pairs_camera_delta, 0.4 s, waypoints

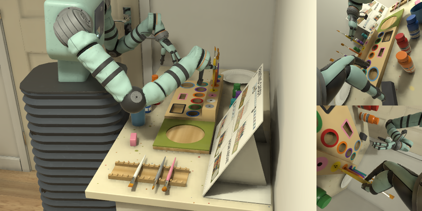R 219 -154 1687, 76 20 61, -53 -34 77, 1, tips 13 28 104, 13 48 106, 5 37 57. L 50 -180 1871, 3 90 44, -74 -27 62, 80, tips 12 7 104, 18 -85 105, 3 -85 105. Base. Camera 780, -3 -90 -44

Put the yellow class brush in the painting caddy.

R: position x=+1 y=+25 z=+12 grip=-1 thumb thumb_x=+1 thumb_y=+4 thumb_z=-1 index index_x=+0 index_y=-4 index_z=-1 middle middle_x=+0 middle_y=+0 middle_z=+0 | L: position x=+0 y=+0 z=-1 rotation rx=+0.3 ry=+0.1 rz=-0.2 grip=-1 thumb thumb_x=+0 thumb_y=+0 thumb_z=+0 index index_x=+0 index_y=+0 index_z=+0 middle middle_x=+0 middle_y=+0 middle_z=+0 | base forward=+1 left=+1 turn_left=+0.0
